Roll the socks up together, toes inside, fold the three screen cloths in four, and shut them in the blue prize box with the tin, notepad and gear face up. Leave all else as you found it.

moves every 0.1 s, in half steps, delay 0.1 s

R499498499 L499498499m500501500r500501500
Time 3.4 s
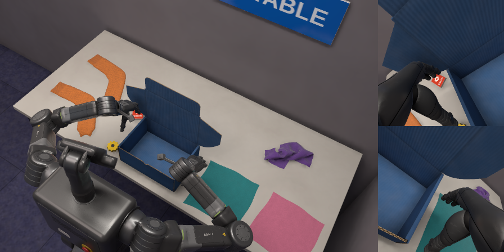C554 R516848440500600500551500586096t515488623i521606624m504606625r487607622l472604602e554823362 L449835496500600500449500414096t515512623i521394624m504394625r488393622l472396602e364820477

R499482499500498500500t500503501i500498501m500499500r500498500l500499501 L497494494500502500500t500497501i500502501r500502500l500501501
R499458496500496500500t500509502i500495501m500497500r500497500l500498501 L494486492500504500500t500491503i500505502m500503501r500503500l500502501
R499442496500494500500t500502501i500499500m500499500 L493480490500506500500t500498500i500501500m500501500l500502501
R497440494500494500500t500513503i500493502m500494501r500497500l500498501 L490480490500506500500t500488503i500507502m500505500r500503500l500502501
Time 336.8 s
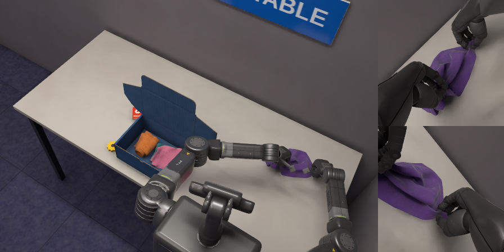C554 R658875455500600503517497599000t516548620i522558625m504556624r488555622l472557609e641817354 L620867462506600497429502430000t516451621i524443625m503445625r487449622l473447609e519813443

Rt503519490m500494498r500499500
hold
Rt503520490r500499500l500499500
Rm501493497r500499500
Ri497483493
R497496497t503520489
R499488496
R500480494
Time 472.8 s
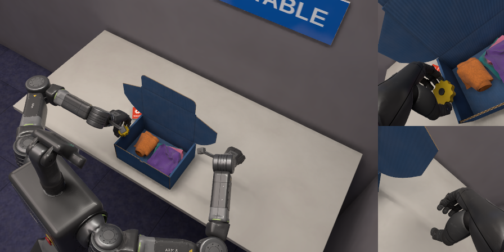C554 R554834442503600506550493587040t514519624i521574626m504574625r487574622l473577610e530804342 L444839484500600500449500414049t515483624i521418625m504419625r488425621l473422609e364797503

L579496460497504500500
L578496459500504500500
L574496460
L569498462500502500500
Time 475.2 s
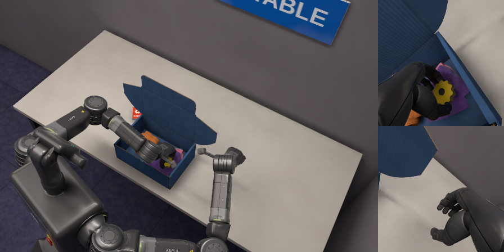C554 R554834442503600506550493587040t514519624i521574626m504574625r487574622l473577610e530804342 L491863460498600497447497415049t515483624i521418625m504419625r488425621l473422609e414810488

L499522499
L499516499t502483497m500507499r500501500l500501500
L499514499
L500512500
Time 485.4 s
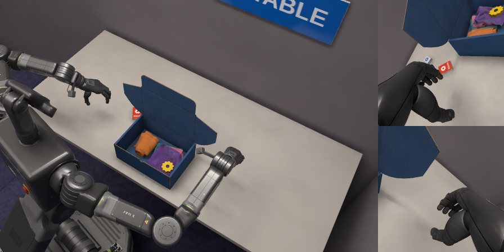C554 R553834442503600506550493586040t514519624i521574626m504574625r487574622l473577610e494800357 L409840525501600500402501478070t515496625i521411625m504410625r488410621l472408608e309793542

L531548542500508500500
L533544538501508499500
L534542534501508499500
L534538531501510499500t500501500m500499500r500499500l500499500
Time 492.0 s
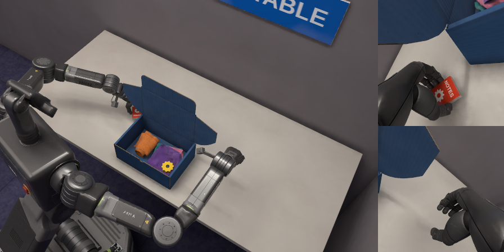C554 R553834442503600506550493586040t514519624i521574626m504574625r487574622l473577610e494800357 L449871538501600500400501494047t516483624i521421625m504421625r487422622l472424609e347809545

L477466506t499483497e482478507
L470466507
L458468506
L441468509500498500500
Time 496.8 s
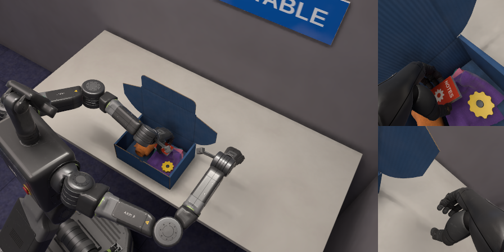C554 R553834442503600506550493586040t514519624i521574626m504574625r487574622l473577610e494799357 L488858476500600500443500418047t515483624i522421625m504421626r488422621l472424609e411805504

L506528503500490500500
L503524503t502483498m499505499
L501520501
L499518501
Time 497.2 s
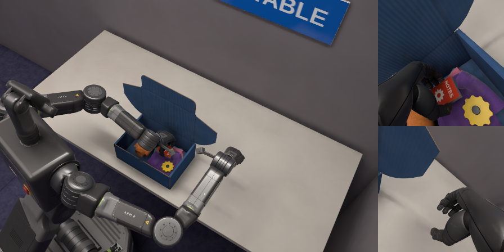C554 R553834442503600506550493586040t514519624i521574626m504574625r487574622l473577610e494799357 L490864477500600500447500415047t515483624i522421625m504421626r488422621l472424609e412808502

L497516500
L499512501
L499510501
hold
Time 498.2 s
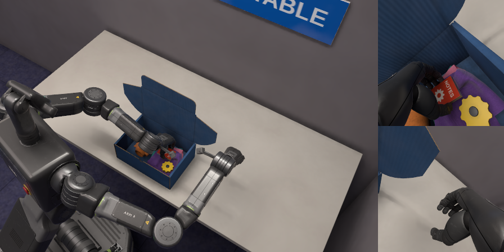C554 R553834442503600506550493586040t514519624i521574626m504574625r487574622l473577610e494799357 L490868477500600500447500415049t516484625i521421626m503421626r488422621l472424609e411810501

Lt500501500i500498500m500498500r500497500l500497500
L496498499t500502500i500498500m500497500r500497500l500497500
Lt500503500i500497500m500497500r500497500l500497500
Lt500503500m500499500r500499500l500497500
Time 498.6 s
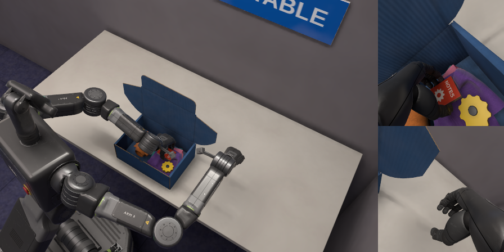C554 R553834442503600506550493586040t514519624i521574626m504574625r487574622l473577610e494799357 L490868476500600500447500415053t516486625i522418626m503418626r488419621l472421609e411810501

Lt500504500i500498500m500499500r500498500l501496500
Lt499504500i500498500m500498500r500497501l501496500
Lr500497501
Ll500498500
Lr500499500l500498500
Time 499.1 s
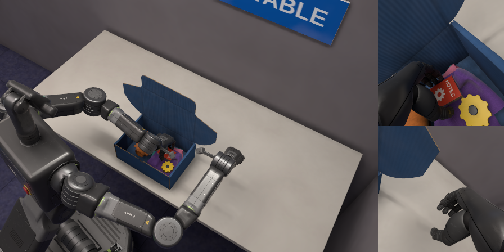C554 R553834442503600506550493586040t514519624i521574626m504574625r487574622l473577610e494799357 L490868476500600500447500415062t515492625i522415626m504415626r488414622l473414609e411810501

Lm501499500
Ll500498500
L497490500
L496480499
L496468499
L496458499
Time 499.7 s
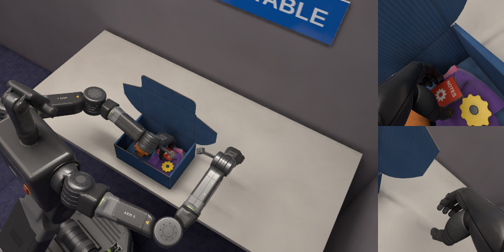C554 R553834442503600506550493586040t514519624i521574626m504574625r487574622l473577610e494799357 L489865476500600500447500415062t515492625i522415626m504414626r488414622l473412609e411809502

L494452500
L493454501500502500500t500501500i499499500m500499500r500499500l500499500
L489456503500508500500
L483456503500516500500t500502500i500498500m500498500r500498500l500498500
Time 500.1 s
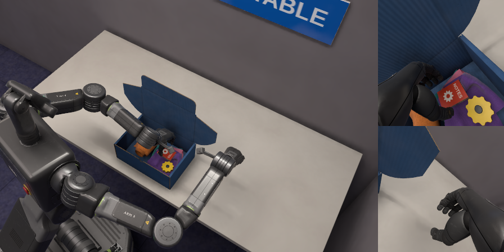C554 R553834442503600506550493586040t514519624i521574626m504574625r487574622l473577610e494799357 L488856476500600500445500417063t515492625i521414626m504414626r488414622l473411609e411805504

L472458506500522500500l500499500
L462458507500522500500t500502500i500498500m500498500r500498500l500499500
L453458510500522500500
L446458511500522500500t500502500i500498500m500498500r500498500l500498499
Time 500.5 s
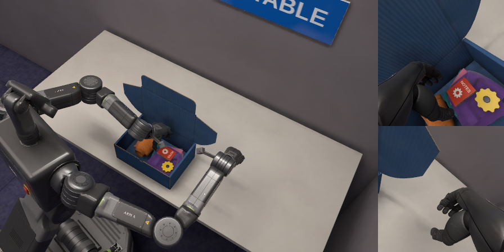C554 R553834442503600506550493586040t514519624i521574626m504574625r487574622l473577610e494799357 L481848477500600501433500426067t515494625i521412626m504412626r488412622l473410609e406802513

L441456514500522500500
L438460514499520501500e462478550
L456472510499512501500
Ll499497499
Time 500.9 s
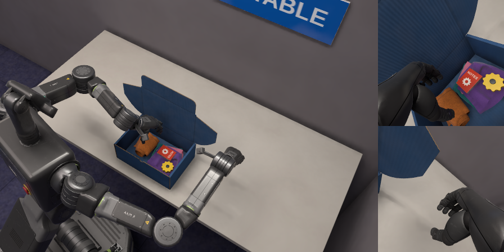C554 R553834443503600506550493586040t514519624i521574626m504574625r487574622l473577610e494800357 L471840480500600500424500436070t515495625i521411626m504410626r488410622l473411609e398798523

hold
hold
hold
L463494514500508500500
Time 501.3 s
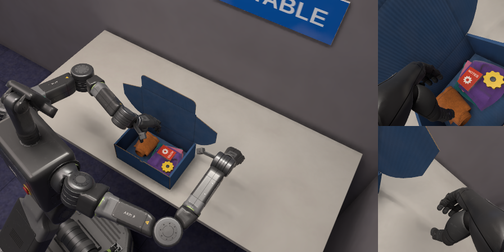C554 R553834442503600506550493586040t514519624i521574626m504574625r487574622l473577610e494800357 L471840480500600500423500436070t515495625i521411626m504410626r488410622l473410609e398798523

L426490528500514500500t500501500i500499500r500499500
L408488538500516500500
L411490538500516500500m500499500r500499500l500497499
L417492541500518500500e417494552
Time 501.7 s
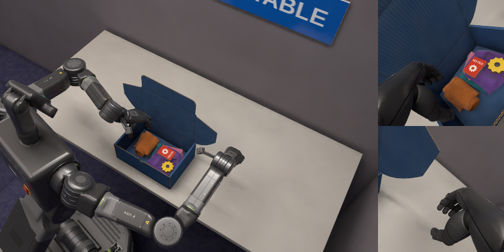C554 R553834443503600506550493586040t514519624i521574626m504574625r487574622l473577610e494800357 L455838487500600500417501444071t515496625i521410626m504410626r488410622l473410609e385799534

L418494543499518501500t500501500i500499500r500499500e407492551
R499498499 L419494544499518501500e401492545
L421496545500516500500e395498540
L421500551500516500500e387496534
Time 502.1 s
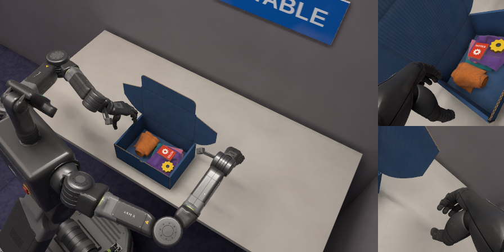C554 R553834442503600506550493586040t514519624i521574626m504574625r487574622l473577610e494799357 L439837496500600500411500455073t515497625i521410626m504410626r488409622l473408608e364797544

L418502557500516500500
L418502562499514501500
L419504567500514500500
L425508569500514500500
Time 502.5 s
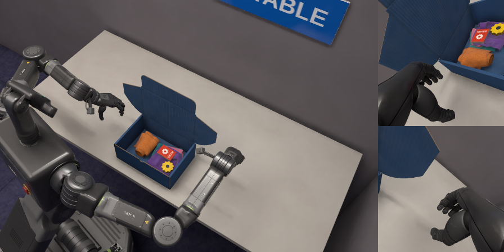C554 R553834442503600506550493586040t514519624i521574626m504574625r487574622l473577610e494800357 L423838508500600500406500465073t515497625i521409626m504410626r488409622l473408608e336797548

L434510567500514500500
L445510564500514500500
L458512559500514500500
L473514558
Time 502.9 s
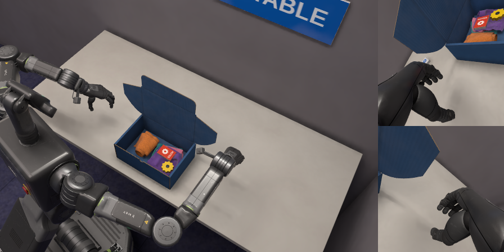C554 R553834442503600506550493586040t514519624i521574626m504574625r487574622l473577610e494800357 L411841521501600500403501475073t515497625i521409626m504410626r488409622l473408608e313795543

L487518561
L500522565e486494494
L507524572
L516524578
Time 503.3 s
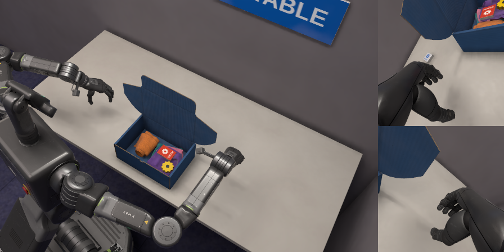C554 R553834442503600506550493586040t514519624i521574626m504574625r487574622l473577610e494800357 L410845534500600500403500476073t515497625i521409626m504410626r488409622l473408608e309794542

L523528579500500500500
L528526576
L533522572
L541518566501496501500
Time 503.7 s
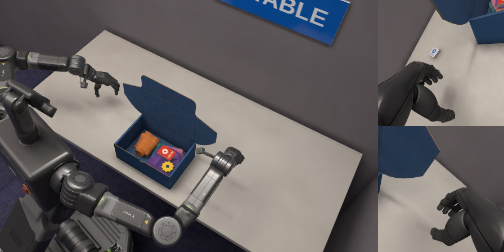C554 R553834442503600506550493586040t514519624i521574626m504574625r487574622l473577610e494800357 L416851550500600500403500476073t515497625i521409626m504410626r488409622l473408608e314797543

L550516561501492501500
L562514557501488499500
L571514554501488499500e575510513
L576512548501488499500e583508510
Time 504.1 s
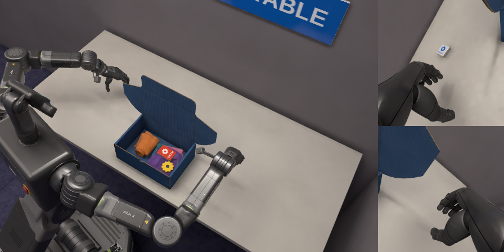C554 R553834442503600506550493586040t514519624i521574626m504574625r487574622l473577610e494800357 L428855563499600499405499469073t515497625i521409626m504410626r488409622l473408608e328800546

L579510542501488499500e588510506
L576512531501488499500e583512501
L572510524501488499500
L569510515501486499500
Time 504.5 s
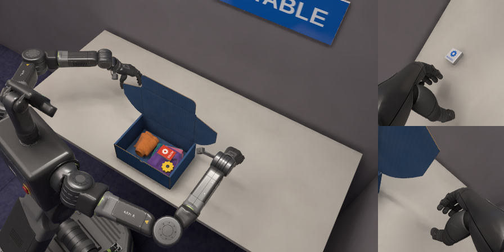C554 R553834442503600506550493586040t514519624i521574626m504574625r487574622l473577610e494800357 L444858570500600499408499462073t515497625i521409626m504410626r488409622l473408608e345802547

L566508510501484499500
L568508503501484499500
L569508499501484499500
L571508491503482497500
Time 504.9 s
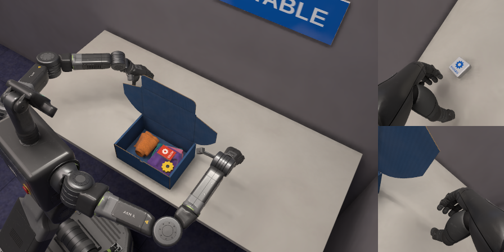C554 R553834442503600506550493586040t514519624i521574626m504574625r487574622l473577610e494799357 L459860571500600499412500452073t515497625i521409626m504410626r488409622l473408608e360804544

L569508487504482499500
L571508480501482499500
L566506476501484499500
L541502482501490499500
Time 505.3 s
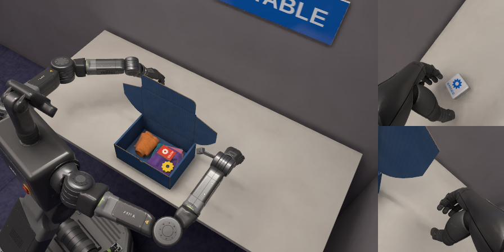C554 R553834442503600506550493586040t514519624i521574626m504574625r487574622l473577610e494799357 L474862568500600500419500441073t515497625i521409626m504410626r488409622l473408608e376805538

Le520494491
hold
L496498501
hold
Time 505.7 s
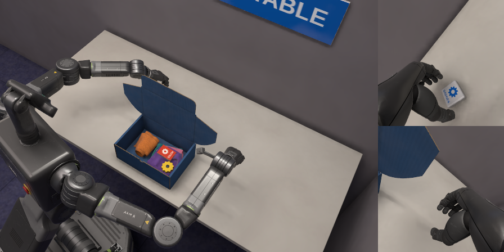C554 R553834442503600506550493586040t514519624i521574626m504574625r487574622l473577610e494799357 L476862567501600501420501440073t515497625i521409626m504410626r488409622l473408608e378804537

L501502499500498500500t500502500
L504510499500496500500t500497500i500502500m500502500
L506516497500494500500t500501500i500501500m500501500r500501500
L504518499500494500500
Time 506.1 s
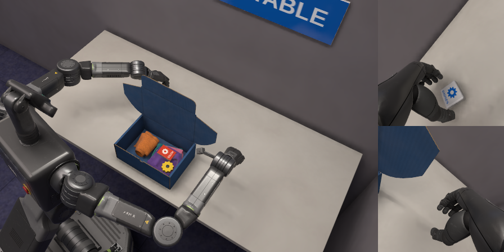C554 R553834442503600506550493586040t514519624i521574626m504574625r487574622l473577610e494799357 L477864567501600501422501438071t515496625i521411626m504411626r488409622l473408608e380805536

L504516499500494500500t500495500i500503500m500502500l500501500
L503516500500494500500t500499500i500500499m500500499
L501516499500494500500t500498500i500501500m500502500r500501500l500501500
L500516500t500502499i500499500m500499500
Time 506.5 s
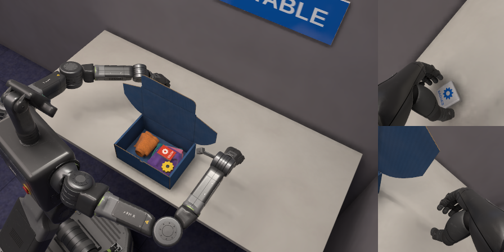C554 R553834442503600506550493586040t514519624i521574626m504574625r487574622l473577610e494799357 L478868567500600501424500435069t515495625i521412625m504412625r488410622l473409608e382807534

L499518499i500502500m500501500r500501500
L499518499t500494500i500505500m500502500r500501500
L497516500t500499500i500501500m500501500r500501500l500501501
L499510499t500499500i500499500r500501500l500502501
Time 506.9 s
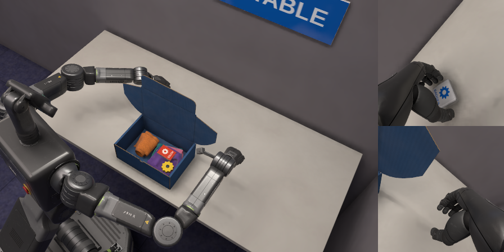C554 R553834442503600506550493586040t514519624i521574626m504574625r487574622l473577610e494799357 L478872566500600500425500434064t515493625i521415625m504413625r488411622l473409608e383809533

L497504500m500499500l500501501
hold
Li500499500
L497498500t500498500i500502500m500501500r500503500l500501500
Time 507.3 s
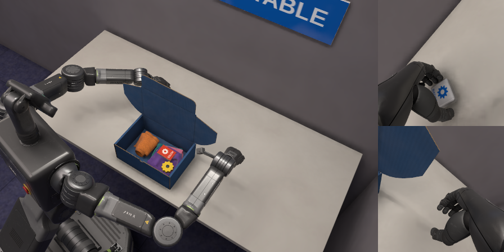C554 R553834442503600506550493586040t514519624i521574626m504574625r487574622l473577610e494799357 L478873566500600501425500434066t515494624i521413625m504412625r488411622l473412609e383809533

Lt500492500i500505500m500502500
Lt500498500i500502500m500501500
Lm500501500l500501500
Lt500501500i500501500r500503500l499500499
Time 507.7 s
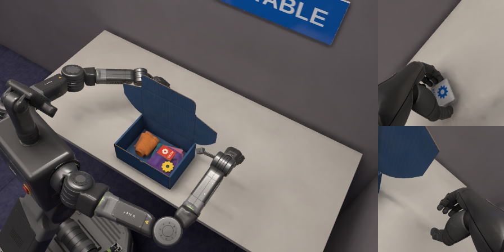C554 R553834442503600506550493586040t514519624i521574626m504574625r487574622l473577610e494799357 L478873566500600501425500434061t515490624i521416625m504414625r488414622l474416611e383809532

Lt500494500i500504500m500502500l499499499
Lt500498500i500502500r500502500l498493498
Lt500496500i500502500m500502500l499496498
Lt501491499i500505500m500504500r500503500l499500498
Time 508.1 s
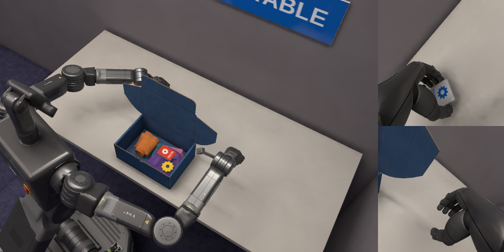C554 R553834442503600506550493586040t514519624i521574626m504574625r487574622l473577610e494799357 L478873566500600501425500434056t515487624i521418625m504416625r488417622l473417611e383809532

Lt501484498i500509499m500505499
Lt501484498i500510499m500505499r500506500l499504498
Lt501483497i500512499m500506499r500503500l499504499
Ll500504500
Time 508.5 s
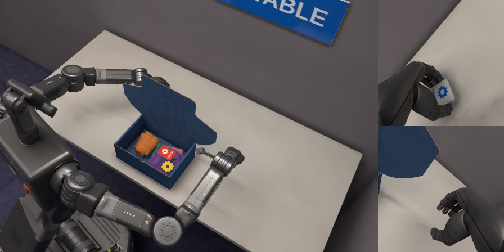C554 R553834442503600506550493586040t514519624i521574626m504574625r487574622l473577610e494799357 L478873566500600501425500434050t516485624i521420625m504419625r488419622l472422609e383809532

Lt500483497
Lm500504500
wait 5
L494482500500504500500
L493466501500506500500
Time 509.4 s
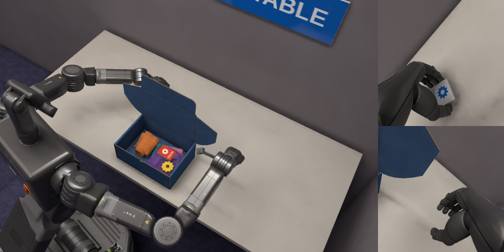C554 R553834442503600506550493586040t514519624i521574626m504574625r487574622l473577610e494799357 L478872566500600501424500435050t516485624i521420625m504419625r488419622l473423609e383809533

L487458504501506499500
L483462503500506500500
L479466504500506500500
L477470503499508499500e477482520
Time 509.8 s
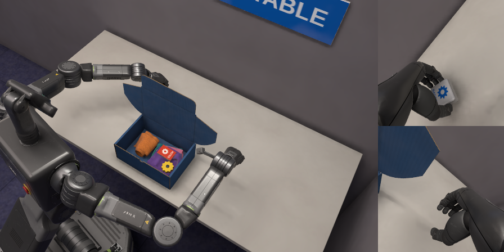C554 R553834442503600506550493586040t514519624i521574626m504574625r487574622l473577610e494799357 L475865567500600501421501438050t516485624i521420625m504419625r488419622l473423609e379806536

L469474506499510499500
L458476509500514500500
L443480511499518501500
L431482513499518501500
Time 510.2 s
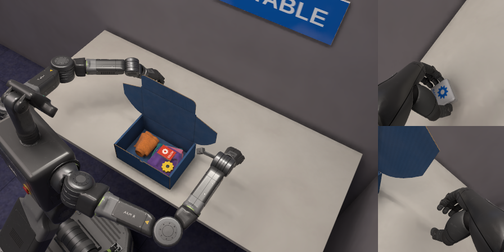C554 R553834442503600506550493586040t514519624i521574626m504574625r487574622l473577610e494799357 L468860569500600501416501446050t516485624i521420625m504419625r488419622l473423609e369803542

L422484513499516501500
L419484510500516500500
L422484504500518500500t499483498i499511499
L425486499497518500500
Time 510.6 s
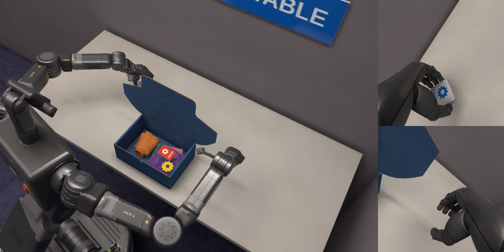C554 R553834442503600506550493586040t514519624i521574626m504574625r487574622l473577610e494799357 L452857571500600501410501457050t515485624i521420625m504419625r488419622l473423609e352802546

L425486490497514500500
L425484482499512501500e424484506
L422482470500512500500
L419482462500512500500
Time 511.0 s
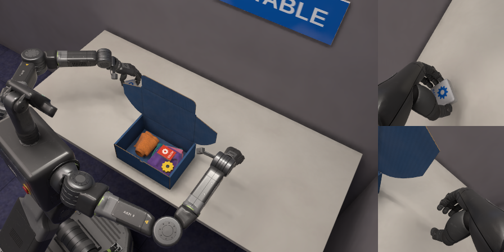C554 R553834442503600506550493586040t514519624i521574626m504574625r487574622l473577610e494800357 L437854567500600501406501466051t514485625i521420626m504419625r488419622l473423609e336800547

L419484453499510501500
L422484448499510501500
L431484445499510501500
L439482439499512501500
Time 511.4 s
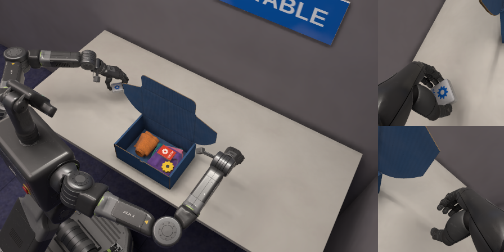C554 R553834442503600506550493586040t514519624i521574626m504574625r487574622l473577610e494800357 L421851557500600501404500473051t514485625i521420626m504419625r488419622l473423609e319798545

L452480435499510501500
L460478429499508501500
L469476426500508500500e470484490
L476474422499508499500e479484493
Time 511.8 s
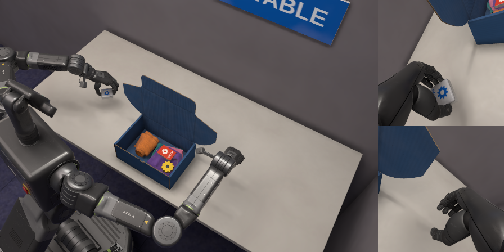C554 R553834442503600506550493586040t514519624i521574626m504574625r487574622l473577610e494800357 L413847543500600501402500479051t514485625i521420626m504419625r488419622l473423609e310795542

L482474419497506500500
L489474421499506501500
L497476429500508500500
L506478435500510500500
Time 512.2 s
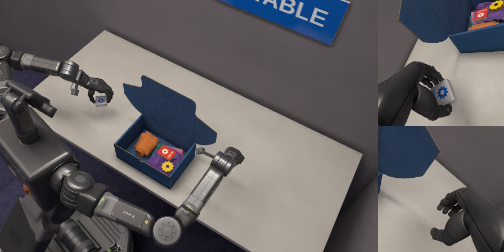C554 R553834442503600506550493586040t514519624i521574626m504574625r487574622l473577610e494800357 L410842527500600501401500484051t514485625i521420626m504419625r488419622l473423609e310794542

L520482438499514501500
L532484439499518501500
L549486436500522500500
L561486433500522500500
